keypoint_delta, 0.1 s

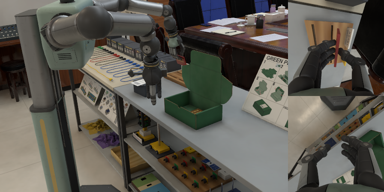R 5 526 1242, 1 98 18, 5 -18 98, 28, tips 0 -24 145, 23 23 146, 0 22 147, -23 22 146. L 189 597 2066, 24 96 13, 83 -27 49, 3, tips 0 12 144, 23 -8 147, 0 -8 147, -23 -8 147. Base. Camera 738, -3 38 92, 100 7 0

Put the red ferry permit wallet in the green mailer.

R498499500501500504500501495t500500500i500500499m500500500r500499499 L479476471491504495500501497t500492497i500507498m500506498r500507497 B500500500
